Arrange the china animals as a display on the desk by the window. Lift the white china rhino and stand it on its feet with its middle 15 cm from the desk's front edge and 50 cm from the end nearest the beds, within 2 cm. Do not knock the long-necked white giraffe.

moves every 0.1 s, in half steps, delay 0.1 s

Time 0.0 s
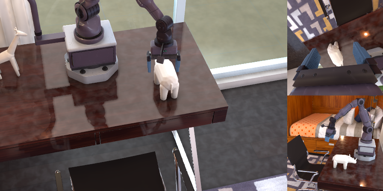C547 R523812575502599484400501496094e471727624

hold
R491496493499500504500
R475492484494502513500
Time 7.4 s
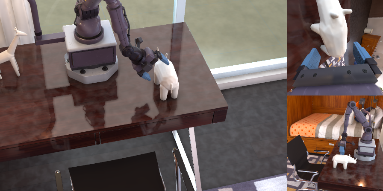C547 R522844609567572518569430519094e470737604

R532536511
R529530508
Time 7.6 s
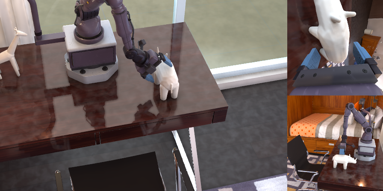C547 R525848610567572518569430519094e475741602

R523524507
R519520505
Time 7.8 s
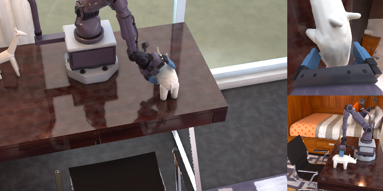C547 R528851611567572518569430519094e478744601

R515518504
R509510503
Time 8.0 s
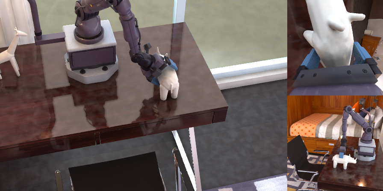C547 R530853611567572518569430519094e480746600

hold
hold
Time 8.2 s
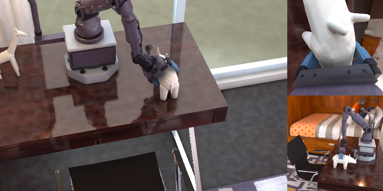C547 R531854612567572518569430519094e481746600

R500500500
R500500500500500500460
R500500500500500500460
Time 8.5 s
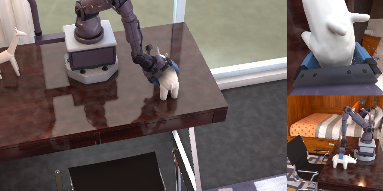C547 R531854612567572518569430519094e481746600

R500500500500500500460
R500500500500500500460
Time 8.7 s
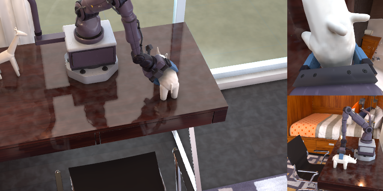C547 R531854612567572518569430519077e481746600

R500500500500500500490
R500494500500500500490
R500486500500500500490
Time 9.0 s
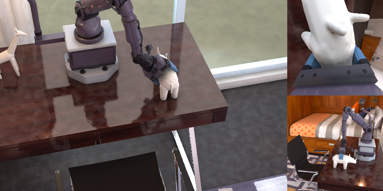C547 R531854612567572518569430519077e481746600

R500474500
R500466500
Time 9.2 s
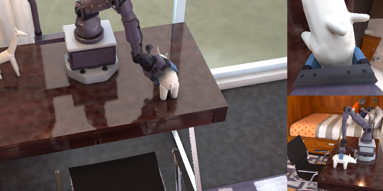C547 R531853612567572518569431520077e479744602

R500458500
R500460500
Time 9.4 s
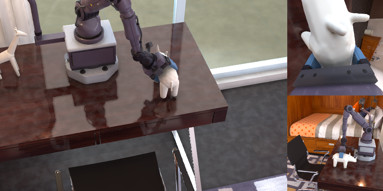C547 R531849612567572518569431519077e477741604

R500468500
R500478500
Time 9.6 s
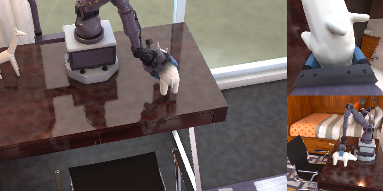C547 R531845611567572518569431519077e474738605

R498488500
R498494500
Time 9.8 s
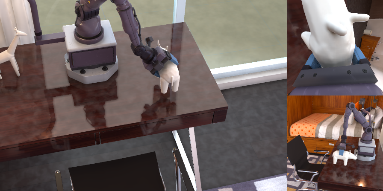C547 R531843612567572518569431519077e473737606

hold
hold
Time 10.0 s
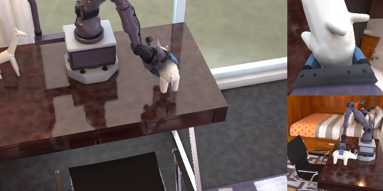C547 R531843612567572518569431519077e473737606

R478498485502504500500
R453498469502510500500
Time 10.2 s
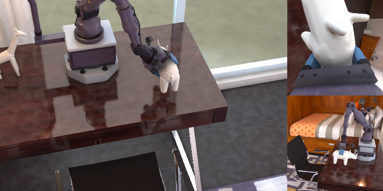C547 R529843610567572518569430518077e472737606

R428498454500516500500
R417498448500518500500
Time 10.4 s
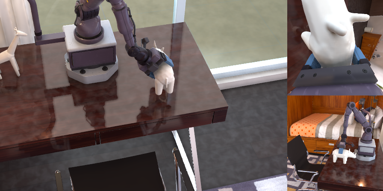C547 R522843606568572514570430514077e469736605

R411498445500520500500
R407498446502522500500
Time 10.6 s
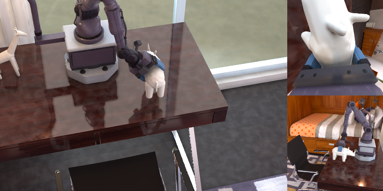C547 R512843600569572509571430510077e463735604

R403498448502522500500
R402498452500522502500
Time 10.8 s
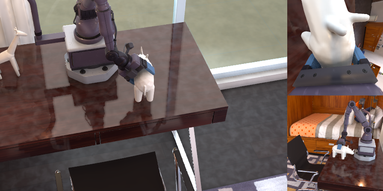C547 R502843594570571503571430503077e458734603

R400500455500522502500
R399500459500520500500
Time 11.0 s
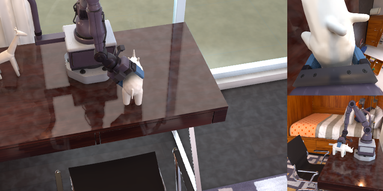C547 R491843589569572497572431498077e453734602

R397500463500520500500
R396498465502522500500
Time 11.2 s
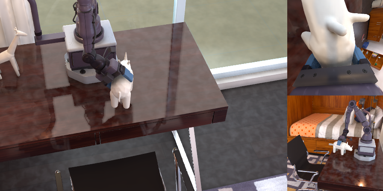C547 R480843585569572492571430493077e447734602

R394498470502522500500
R393500474500522500500
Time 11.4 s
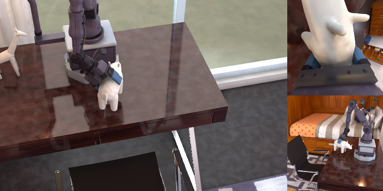C547 R468843582569572487570430486077e442734601

R393502478500522502500
R392504480500522502500
